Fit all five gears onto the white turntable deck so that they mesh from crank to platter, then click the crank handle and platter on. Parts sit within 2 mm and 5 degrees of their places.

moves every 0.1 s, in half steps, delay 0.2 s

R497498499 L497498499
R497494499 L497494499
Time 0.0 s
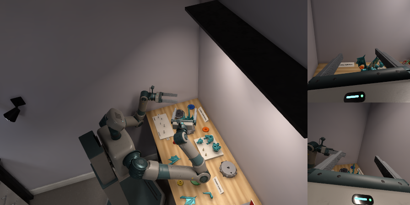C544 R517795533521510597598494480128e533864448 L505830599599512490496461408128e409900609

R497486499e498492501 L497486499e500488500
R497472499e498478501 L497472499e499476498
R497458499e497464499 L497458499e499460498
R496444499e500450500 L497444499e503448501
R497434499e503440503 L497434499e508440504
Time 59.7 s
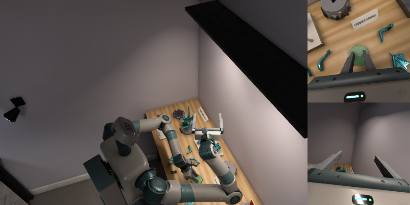C544 R543752479516510598599494485128e563821394 L528896456543590498495501400033e473830538

hold
hold
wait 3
L496462501500498500500e512474504
L497426505500496500500e518454511
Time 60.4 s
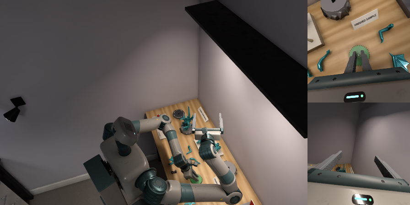C544 R543752479516510598599494485128e563821394 L528896456542591498495501400018e474830538

L496394527500494500500e514436529
L493388555500492500500e498430551
L490406594500490500500e472434579
L487432625500488500500
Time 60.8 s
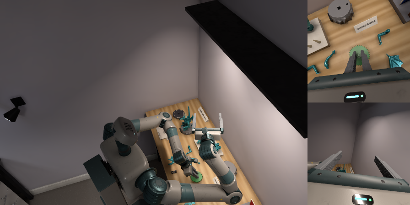C544 R543752479516510598599494485128e563821394 L528885458542591499497500400018e476825539

L485458644500486500500
L481474650500486500500
L475482652500486500500
L468486650500486500500e392468598
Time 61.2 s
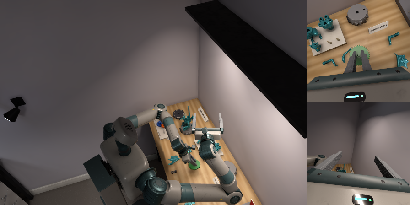C544 R543752479516510598599494485128e563821394 L526874477543590502503500400018e469815553

L462488650500486500500e383468592
L453490649502486499500e379468585
L444492646502484499500e372474577
L436494642502484499500e366474571
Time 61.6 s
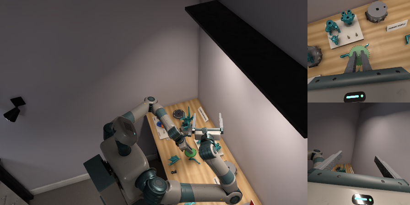C544 R543752479516510598599494485128e563821394 L521872502542591505511500401018e451811569

L430496637500484500500e360476562
L423498634500484500500e355476553
L415500630501486502500e352478543
L407500624501486502500e348472537
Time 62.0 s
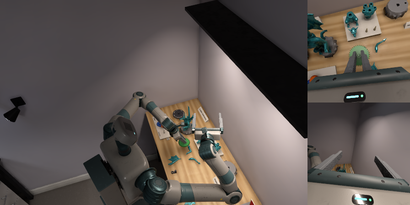C544 R543752479516510598599494485128e563821394 L511871524542590509520500402018e430806581

L400502618501486502500e346474526
L395504614500486500500e339470518
L391508608500486500500
L389514603502488499500
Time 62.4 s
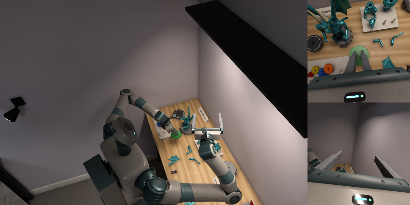C544 R543752479516510598599494485128e563821394 L496872545541591512527500404018e405802587

L398528591502490499500
L412542578502490499500
L439554552
L465554529
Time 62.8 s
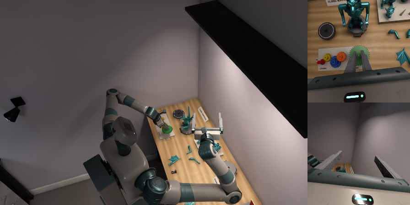C544 R543752479516510598599494485128e563821394 L479875561540590515533500406018e379798587

L486538509
L494520502
hold
hold
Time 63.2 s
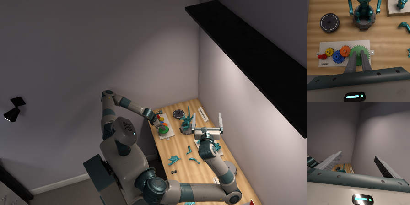C544 R543752479516510598599494485128e563821394 L473883566540590516536500407018e370799585

hold
hold
hold
hold
L503496497
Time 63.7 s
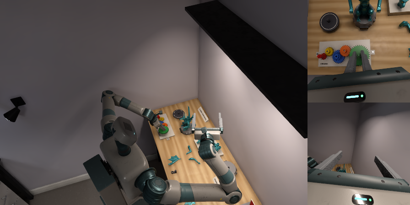C544 R543752479516510598599494485128e563821394 L473884566540590516536501407018e370800585

L503496495
hold
hold
hold
L499498498
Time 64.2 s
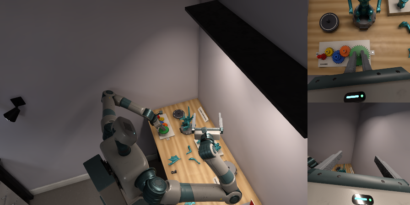C544 R543752479516510598599494485128e563821394 L473884566540590516536501407018e370800585

L500500500
L498504501
L498508501
L497510499e507498502
L499510498
L501510497
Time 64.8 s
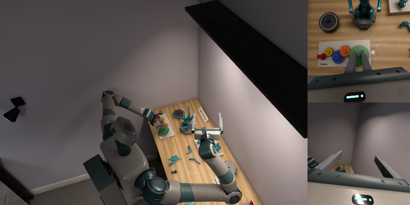C544 R543752479516510598599494485128e563821394 L473885566540590516536501407018e370800585

L499514496
L499514498
L499514498
L499512498
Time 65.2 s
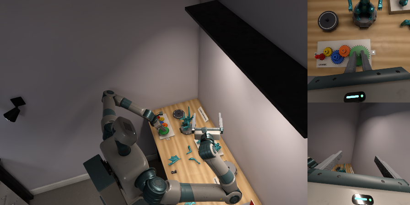C544 R543752479516510598599494485128e563821394 L473887566540590516536501407018e371800585

L499512498
L499512498
L499510498
hold
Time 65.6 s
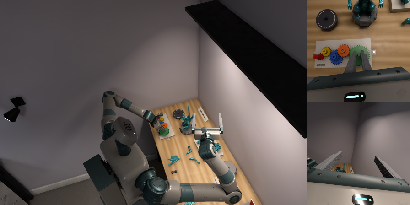C544 R543752479516510598599494485128e563821394 L473889566540590516536501407018e371801585

hold
hold
L499502496498500501540
L499502496498500501540
L499502496500500500540
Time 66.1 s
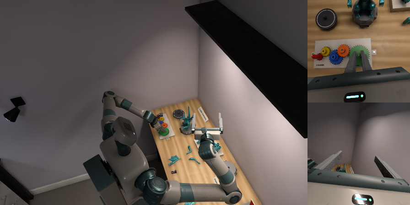C544 R543752479516510598599494485128e563821394 L473890566540590516536501407018e371802585

L499498498500500500512
L499490498
L501462497500502500500
L509430490502506499500
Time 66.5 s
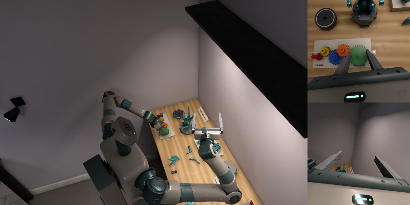C544 R543752479516510598599494485128e563821394 L473891566540590515536500407060e372802585

L534410476502516499500
L559408457502526499500
L587430439501534502500e590488516
L606454426499538503500e617494515
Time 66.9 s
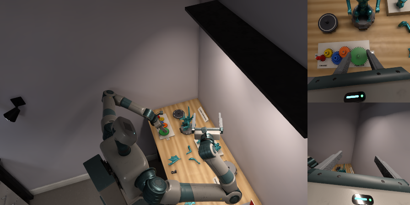C544 R543752479516510598599494485128e563821394 L475882565540590515533500406060e371799586

L613476416499542503500e634502510
L612486407499544503500e640508501
L603492398501546502500e634508497
L594492390501548502500
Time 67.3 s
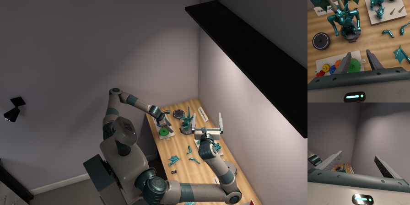C544 R543752479516510598599494485128e563821394 L490874555542591506514500401060e387798588

L577496379501550502500
L562498371501550502500
L537504365501548502500e606514475
L515506362500548500500e589510476
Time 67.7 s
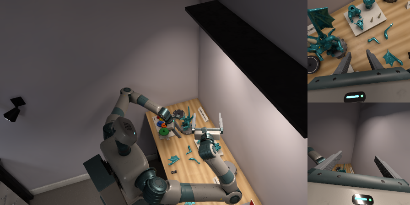C544 R543752479516510598599494485128e563821394 L507873539540591495487501401060e409799587

L486508359500548500500
L465510360501548502500
L445512362501548502500
L431514369501548502500e551520476
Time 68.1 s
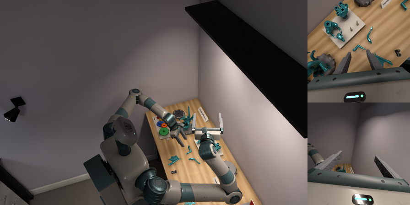C544 R543752479516510598599494485128e563821394 L511874517537592485461501408060e424801584

L421514377501544502500e547522476
L414516383501542502500e544526475
L414524388501538502500e545538470
L423532397499532503500e544542468
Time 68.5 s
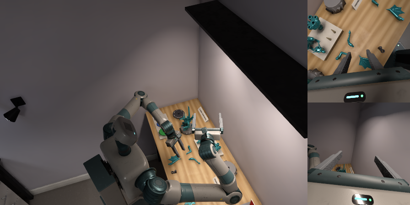C544 R543752479516510598599494485128e563821394 L502876495531592477438501421060e433804580

L447540419499524503500e538546468
L470542443e528544471
L487532467500508500500
hold
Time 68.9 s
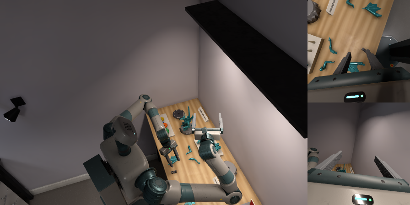C544 R543752479516510598599494485128e563821394 L490881479525593472425501434060e441811575

L496506495
hold
hold
hold
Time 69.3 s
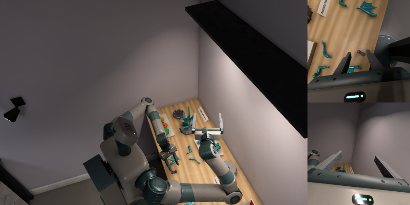C544 R543752479516510598599494485128e563821394 L489885474524593471422501437060e443815573

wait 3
L496500501
hold
hold
L497498499
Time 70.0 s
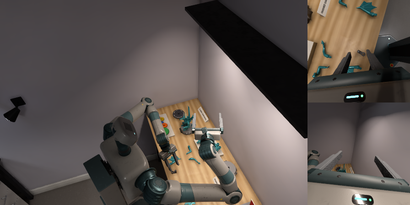C544 R543752479516510598599494485128e563821394 L489885475524593471422501437060e443815573

hold
L497498499500500500463
L499502498
L501506497
L501510496
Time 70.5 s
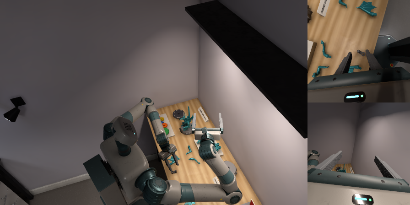C544 R543752479516510598599494485128e563821394 L488885475524593471422501437039e442815573

L501512496
L501512496
L503512495
L503512495
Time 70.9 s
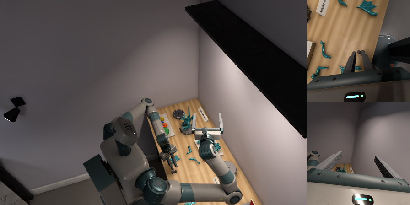C544 R543752479516510598599494485128e563821394 L489887474524593471422501437023e443816572

L503514495
L503514495
L503512495
L502512493
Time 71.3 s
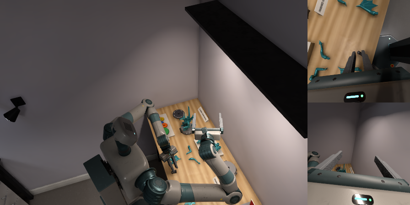C544 R543752479516510598599494485128e563821394 L490889474524593471422501437023e443818571

L502512493
L502514493
L503514495
L501512496
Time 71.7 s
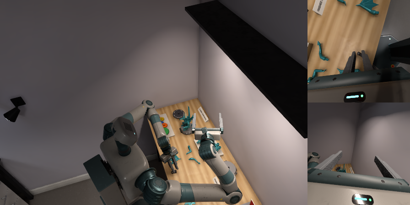C544 R543752479516510598599494485128e563821394 L490892473524593471422501437023e443820570

L501512496
L501512496
L503512495
L501512496
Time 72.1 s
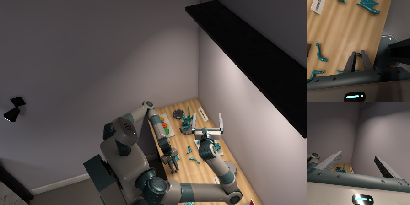C544 R543752479516510598599494485128e563821394 L491894472524593471422501437023e443822569

L501508497
hold
hold
hold
